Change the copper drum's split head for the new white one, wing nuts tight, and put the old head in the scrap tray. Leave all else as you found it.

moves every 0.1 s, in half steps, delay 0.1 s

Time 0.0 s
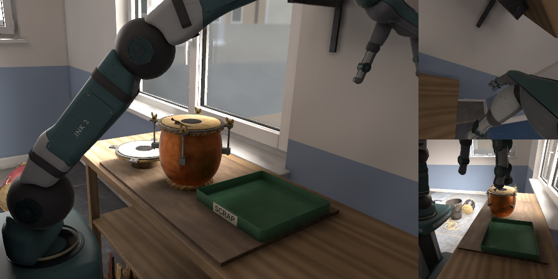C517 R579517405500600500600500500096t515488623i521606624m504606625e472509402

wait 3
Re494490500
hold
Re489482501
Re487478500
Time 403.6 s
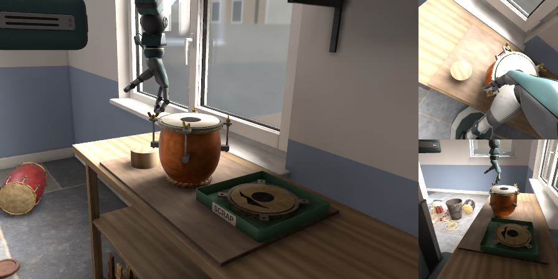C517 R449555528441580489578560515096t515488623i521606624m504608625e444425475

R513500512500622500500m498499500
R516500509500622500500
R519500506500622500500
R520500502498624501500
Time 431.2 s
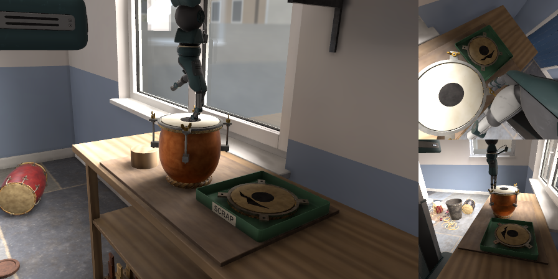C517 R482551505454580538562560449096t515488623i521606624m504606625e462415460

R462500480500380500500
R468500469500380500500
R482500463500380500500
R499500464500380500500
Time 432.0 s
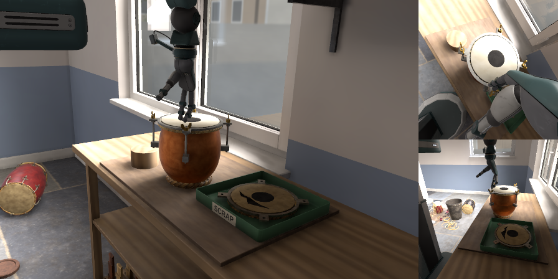C517 R476554490470580448540560569096t515488623i521606624m504606625e462416462

R504508522500598500500
R508502521500608500500
R513500519500610500500
R514500515500610500500
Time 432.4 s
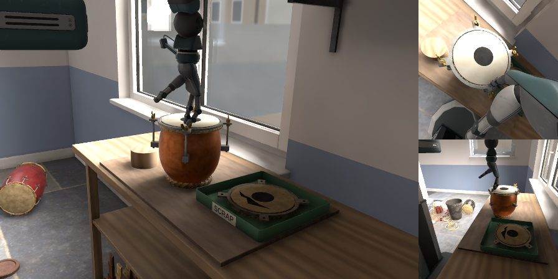C517 R476555495446580473572560535096t515488623i521606624m505606625e463417462

R515500513500610500500
R515500511500608500500
R518500510500608500500m497502500
R519500508500608500500
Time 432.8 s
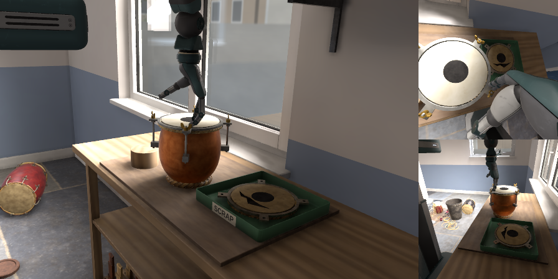C517 R479555501443580520575560474096t515488623i521606624m506605625e463417461

R520500504500610500500
R519498500500598500500
R507492498499536502500m497502499
R492484500498472501500
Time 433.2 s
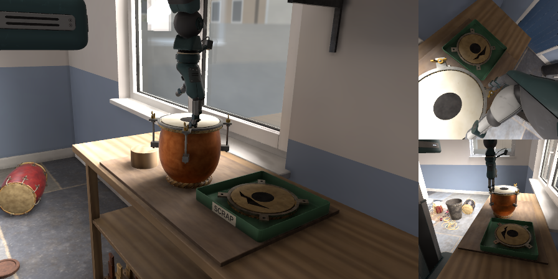C517 R485555503473580554537560429096t515488623i521606624m505606626e463417461

R487472500500444500500
R487466500500450500500
R492474500500470500500m500499500
Rm502499501
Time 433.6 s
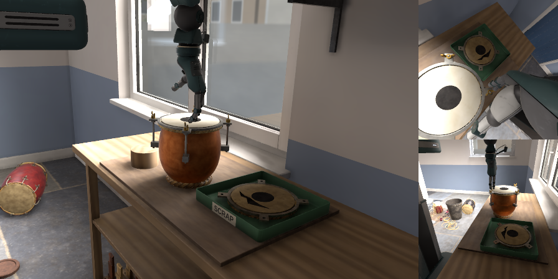C517 R483550503460580545554560441096t515488623i521606624m502608625e462413459

hold
hold
R490496491500456500500m500499500
R481490480500410500500
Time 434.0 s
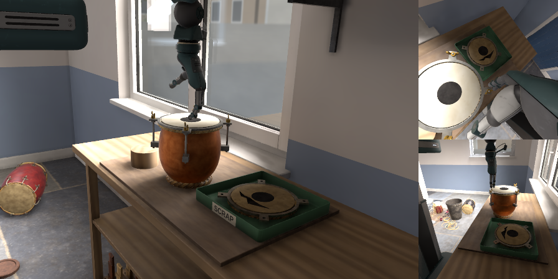C517 R482549503457580543557560444096t515488623i521606624m504607626e461412459

R481488473500392500500
R484492470500392500500
R489494469500390500500
R495496469500390500500
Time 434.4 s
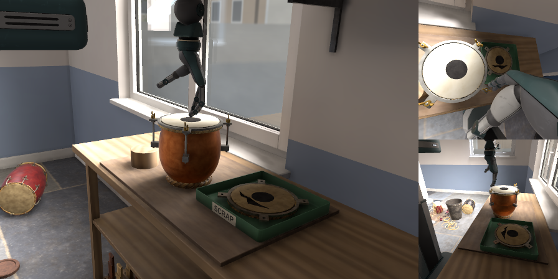C517 R478547496440580505580560494096t515488623i521606624m504606625e461410457

R503500471500392500500
R508502473500390500500
R513506477500388500500
R517508480498388499500
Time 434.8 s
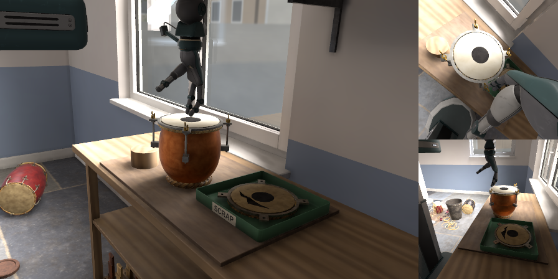C517 R478547489455580461560560553096t515488623i521606624m504606625e462410456

R521510486498390501500
R522510490500396500500
R516508495500432500500
hold
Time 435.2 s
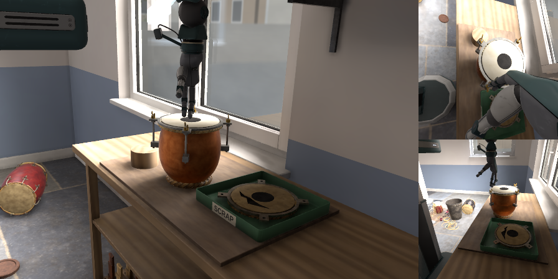C517 R485549485501580440499560580096t515488623i521606624m504606625e463413458

hold
hold
R498516499
R498530499
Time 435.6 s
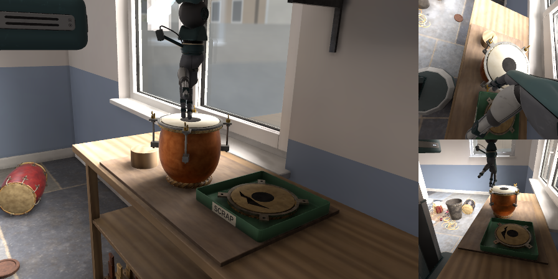C517 R485549484503580440496560580096t515488623i521606624m504606625e463413458

R500530500
R499522502500508500500
R487512502500546500500
R475502505500588500500
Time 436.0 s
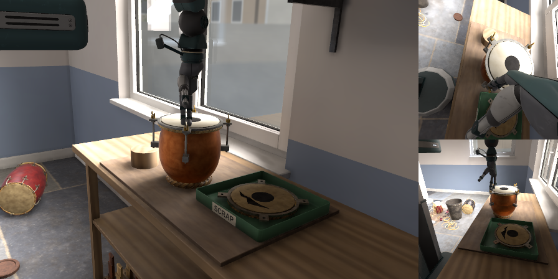C517 R485555484502580440497560580096t515488623i521606624m504606625e465417460

R472500510500610500500
R474500517500614500500
R478500523500616500500m501500500
R484502526500616500500i498503499
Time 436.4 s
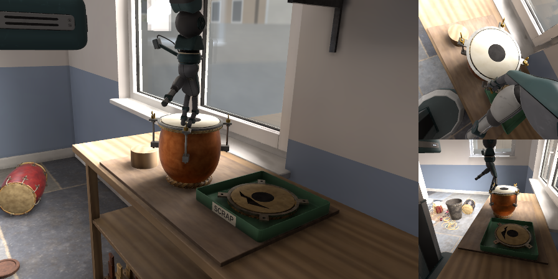C517 R478555487462580453550560562096t515488623i523604625m503607625e464416460

R491502529500618500500m502499501
R497500530500616500500i496505498
R503500530500616500500i495506498m502499501
R507502525500602500500i495508497
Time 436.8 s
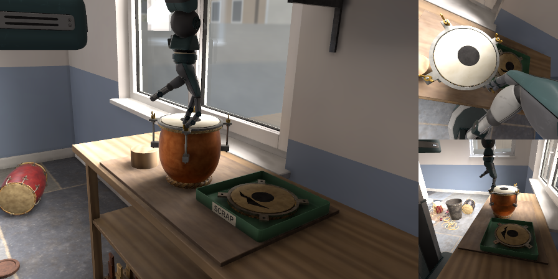C517 R474555495440580497580560505096t515488623i523601626m503608625e462416461

R501502504500522500500i497510496m502496501
R495500482500436500500i498513495
R495492467498390501500i498513495m501494502
R502484465499384502500i499512495m501493502
